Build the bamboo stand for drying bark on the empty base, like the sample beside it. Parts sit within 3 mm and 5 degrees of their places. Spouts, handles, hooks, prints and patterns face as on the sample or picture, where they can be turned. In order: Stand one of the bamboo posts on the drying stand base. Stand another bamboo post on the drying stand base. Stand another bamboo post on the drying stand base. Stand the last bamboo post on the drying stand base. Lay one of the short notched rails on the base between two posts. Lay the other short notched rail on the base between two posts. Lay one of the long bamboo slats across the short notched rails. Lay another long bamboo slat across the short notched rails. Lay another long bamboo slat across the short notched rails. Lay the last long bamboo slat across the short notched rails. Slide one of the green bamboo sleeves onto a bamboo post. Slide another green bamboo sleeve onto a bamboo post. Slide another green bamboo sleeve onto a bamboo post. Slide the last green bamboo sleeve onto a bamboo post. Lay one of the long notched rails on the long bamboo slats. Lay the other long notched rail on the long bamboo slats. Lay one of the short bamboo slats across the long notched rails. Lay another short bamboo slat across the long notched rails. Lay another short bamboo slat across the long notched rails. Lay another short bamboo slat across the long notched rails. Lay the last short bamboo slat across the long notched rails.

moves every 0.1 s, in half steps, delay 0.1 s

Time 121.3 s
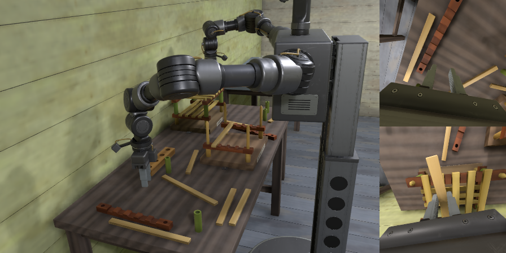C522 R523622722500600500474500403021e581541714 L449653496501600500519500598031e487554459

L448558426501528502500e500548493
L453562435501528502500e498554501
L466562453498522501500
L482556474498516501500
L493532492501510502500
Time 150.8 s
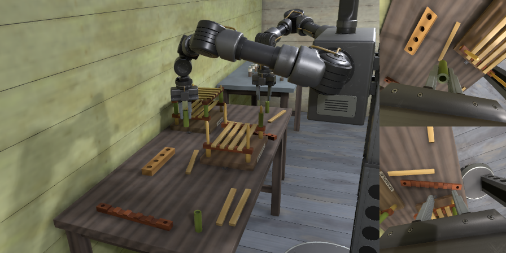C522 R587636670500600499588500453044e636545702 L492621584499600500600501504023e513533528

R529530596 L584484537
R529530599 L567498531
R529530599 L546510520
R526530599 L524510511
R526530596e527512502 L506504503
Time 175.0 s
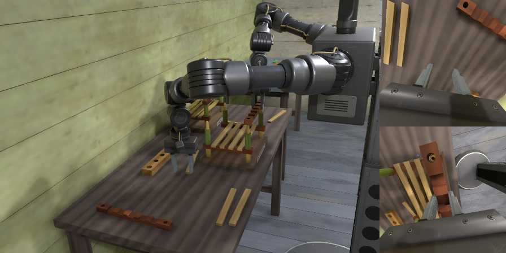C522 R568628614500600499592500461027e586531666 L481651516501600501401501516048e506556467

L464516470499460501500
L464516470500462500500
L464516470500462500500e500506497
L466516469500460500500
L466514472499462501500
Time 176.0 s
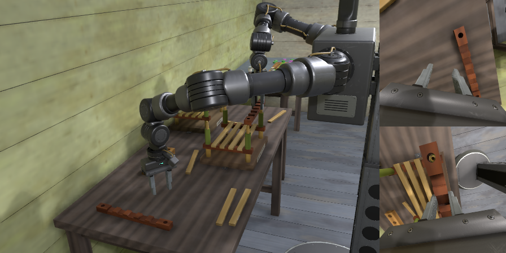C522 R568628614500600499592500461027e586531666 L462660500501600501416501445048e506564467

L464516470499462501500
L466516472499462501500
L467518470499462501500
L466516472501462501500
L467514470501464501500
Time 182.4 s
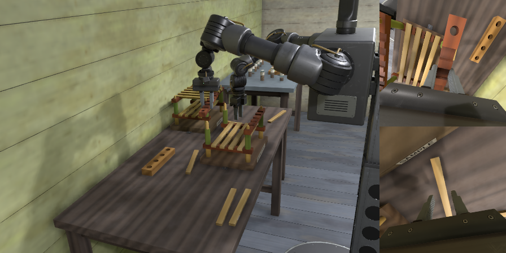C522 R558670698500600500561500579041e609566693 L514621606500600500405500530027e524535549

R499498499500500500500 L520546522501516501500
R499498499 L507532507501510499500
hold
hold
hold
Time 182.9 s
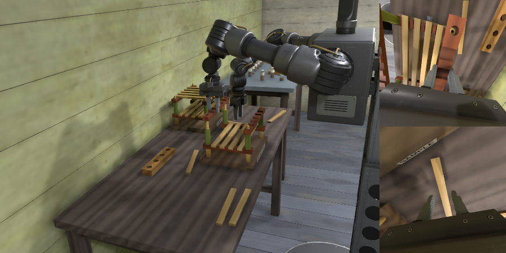C522 R558670698500600500561500580041e609566693 L518628611500600500408500540027e525539553

hold
hold
R499508499 L499508499
R500518500500502500500 L499514499
R500534500 L499520499
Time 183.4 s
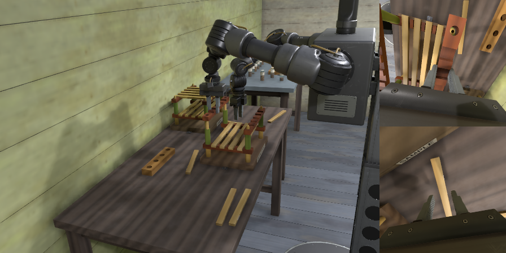C522 R558671698500600500561500579041e608567693 L518629611500600500408500540027e525540553

R499544501 L500522500
R500538500 L500526500
R500524500 L499530499
R500510500 L500530497
L501526499
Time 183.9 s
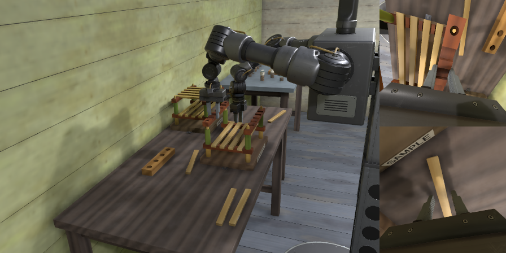C522 R558680699500600500561500579041e607573691 L517637611500600500408500540027e524545553

L500520500
L500512500
L500506500
hold
hold
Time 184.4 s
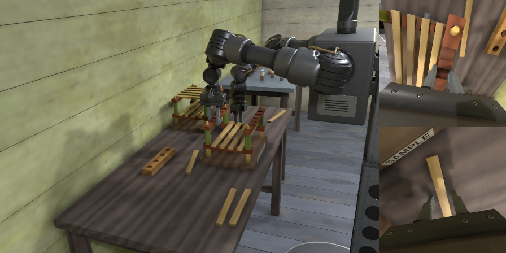C522 R558679698500600500561500579041e607573691 L518639611500600500408500539027e524547554

R500500500500500500460 L500506500500500500517
R500500500
hold
hold
hold
hold
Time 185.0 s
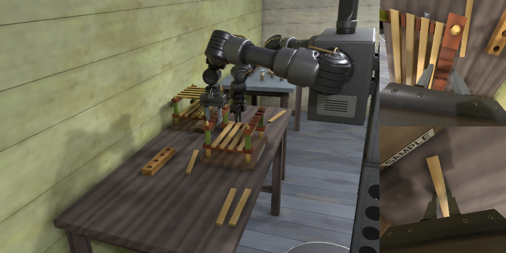C522 R558680699500600500561500579021e607573691 L517640611500600500408500539044e523548554

hold
hold
hold
R500476500 L500476500
R500448500 L500452497
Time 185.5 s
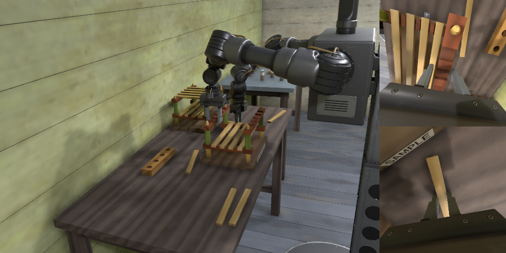C522 R558678699500600500561500579021e607572692 L517639611500600500408500539044e524547554

R501418499 L505432487
R502400496501498499500 L511430471500498500500
R499390490503496497500 L515448443e474454442
R495388480503492497500 L520474416501498499497e460466422
R493394463503490494500 L525502400e455486413
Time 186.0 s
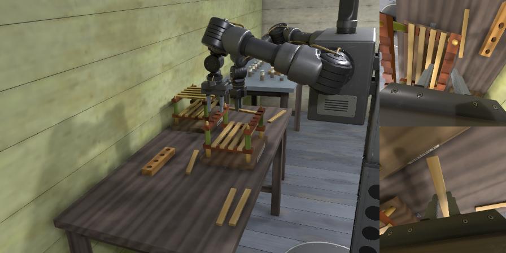C522 R557652697500600502559499581021e612555694 L521625600500600501408499538044e518535541

R491402446503490494500 L525520395
R487414427504490496500 L525530395
R486430415504490496500e470446471 L521536399499498499500
R484444406504490496500e460444460 L518542399
R483454399504490496500e454446453 L514544400
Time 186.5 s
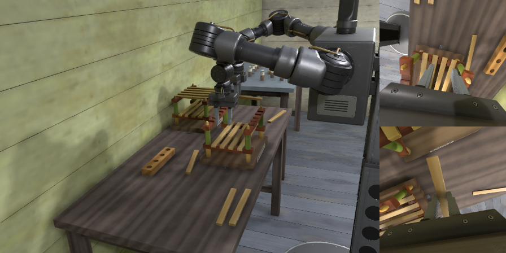C522 R554631677503600506551493586021e606539688 L526633573500600501407500537041e508539519

R481464392504490496500e450456449 L509544398
R480470390503490497500e446456439 L505546397500498500500
R480476390503490497500e444458431 L502546397
R480482393503492497500e443470430 L499544400
R485502402503492497500 L494544399497498500500
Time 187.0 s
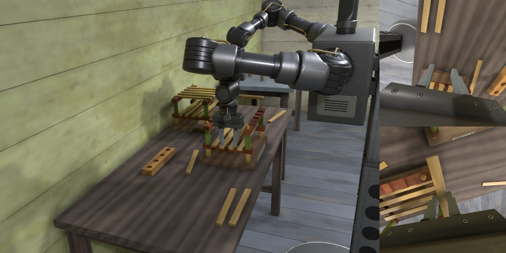C522 R549623648505599510543488590021e591528671 L528645545500600501407499536041e503547497

R487522419503492497500 L491544402
R490540452501494499500 L487544403500498500500
R495548480 L482544402e515536390
R500532494500498500500 L481542403e522528392
R501510499 L479542404e531532389
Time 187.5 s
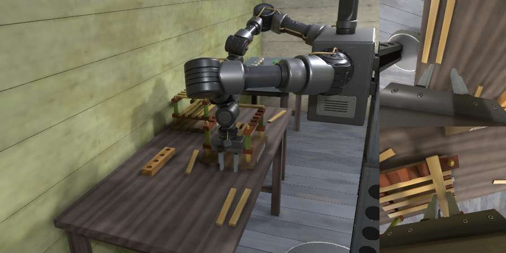C522 R547632636506599512539486591021e582534663 L524657519500600501406500535041e505557469

L478544406500498500500e541546385
Re501504501 L479548407e546548397
L481546430
L488540454
L494524479499498501500
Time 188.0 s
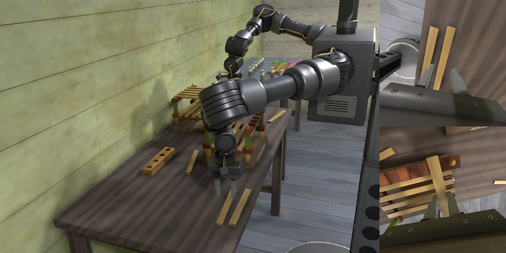C522 R547632636506599513538486591021e582534663 L519669498501600501406500534041e515567446

hold
hold
hold
R499510499 L501508501500502500500
R499520499 L501520504
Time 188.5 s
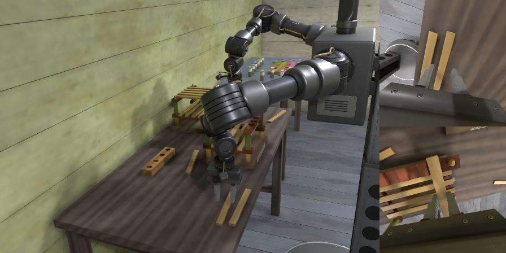C522 R547633636506599513538486591021e582535663 L519670497500600500406500534041e515568446

R497518494 L500534503
R495508491 L500544500
R497502491497502503500 L500538500
R500502497493502504500 L500524500
R501506501484500506500
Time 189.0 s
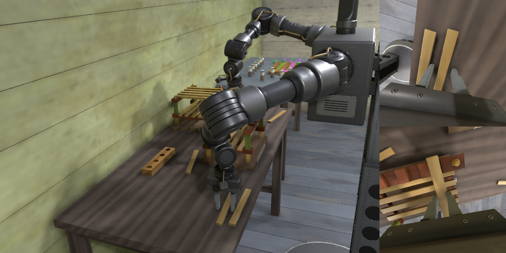C522 R546635635505599510539488591021e582537664 L518679498500600500406500535041e514573449

R503510503478500509500 L501502501
R503506503484500506500
hold
R500502500 L500500497
hold
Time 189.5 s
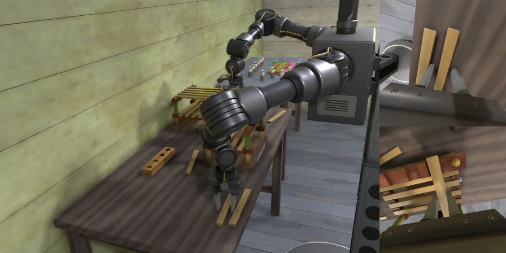C522 R546636635500600500539500592021e587539671 L519680498500600500406500534041e514574448

hold
R500502500500500500510 L500498503500500500460
hold
L500500500
hold
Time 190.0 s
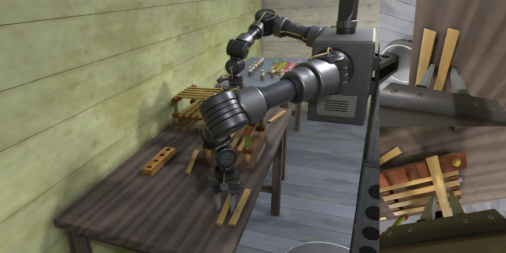C522 R546637635501600500539500592031e587540671 L519680498500600500406500535025e514574448

hold
hold
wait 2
R501480501e506478497 L500476500500502500500
R504458504500496500500 L501450501500506500500
R515452516500488500500 L501424504500516500500
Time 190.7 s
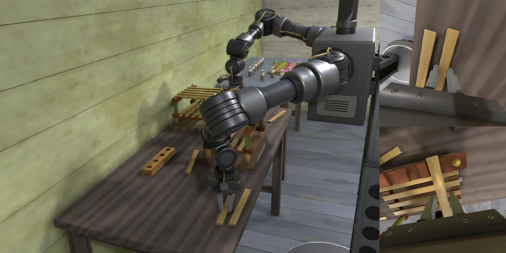C522 R546634636501600500539500592031e588535671 L518676498500600500407500535021e515571447

R530464532500480500511 L504410510499530499500e497444500
R546488555500474500500 L503400521497538497500
R560514573500470500500 L504400534496540496500
R565532579500468500500 L505406547496538496500
R565538576499466499500 L506412560497538497500
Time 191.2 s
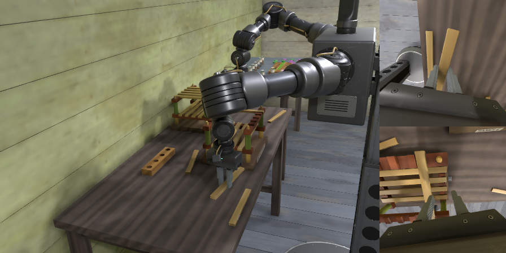C522 R557630648500600500518499598042e602534683 L519652503502600499421502561021e513556451

R565542576499464499500 L509422571497540497500e472434578
R564544575500464500500 L510434578497540497500e475424597
R565544576500466500500e579546552 L509442590497538497500e480428608
R565544576500466500500e582550550 L509450595496538498500e483444608
R565544576500466500500e586554546 L512460598496540498500e489458611
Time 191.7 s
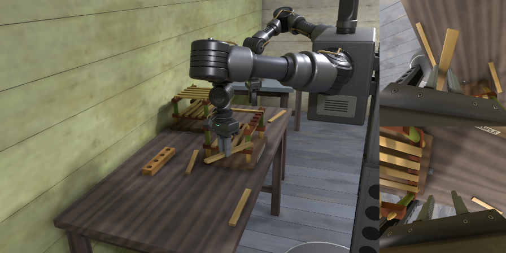C522 R574642668501600500486500599042e622544697 L521633524503600495447506585021e507538476

R561544574500466500500 L510470599499538499500e496468610
R564544575500464500500e585548530 L510476599499538499500e502474610
R562542573501464501500e585546524 L509478601499538499500e509478612
R564544575501466501500e581540517 L512482604499538499500e516478611
R562544576500466500500e576540511 L512484604497538500500e528466613
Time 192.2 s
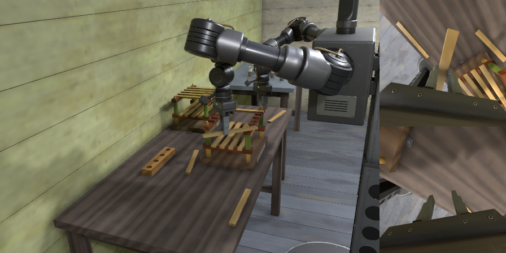C522 R591653689500600500455500589042e644556705 L524626551502600491481509598021e508531507

R564544575500466500500 L509484601497538500500e538466609
R564544575500464500500 L509484604497540500500e540478605
R561542572500464500500e558526501 L510488602497540500500e542490601
R558538569500466500500e551528499 L509496601499538501500e545498598
R550534557501474501500 L508514594499536501500e543510591
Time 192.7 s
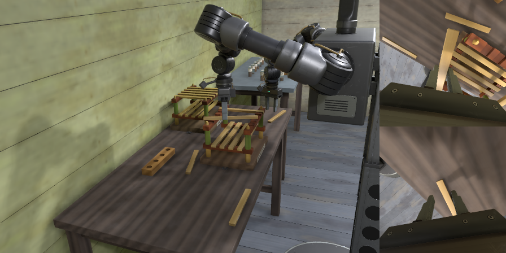C522 R608665709500600499429501571042e661565705 L527622579499599488518512598021e519526536

R537524542501480501500 L507530578499532501500
R519512523500488500500 L504544548499524501500
R505504506 L501548518500514500500e500542527
L499532501
hold
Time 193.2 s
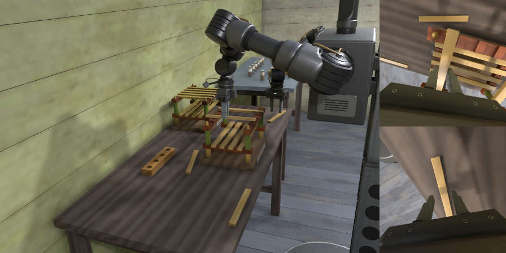C522 R615670717500600499421500561042e664566705 L529632593495599487539514591021e524534549

L500500497501500501500
hold
hold
R499506501503500500500 L499510501499500499500
R496516501 L497520503
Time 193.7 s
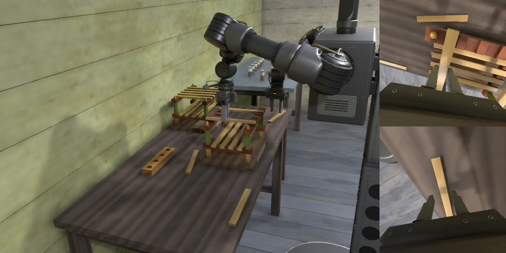C522 R615670717500600500421500561042e664566705 L529632593495599487539514591021e523534549

R497532500 L500516506
R500544500 L504506510
R503538500 L504502507503502500500
R503524500 L503504503507500499500
R500510500 L500508497516500494500
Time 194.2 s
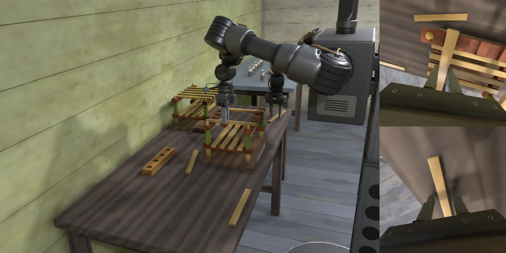C522 R615679717500600501421500561042e660570705 L529635595495599488539513591021e523536549

L499510496523500490500
L499506496517500492500
hold
hold
hold
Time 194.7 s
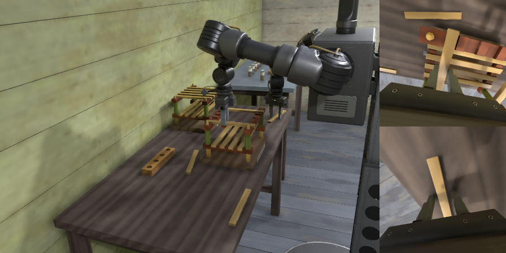C522 R615679717500600501421500561042e660570705 L529636594500600500540500592021e517538541

hold
hold
hold
R499498499 L499502499
hold
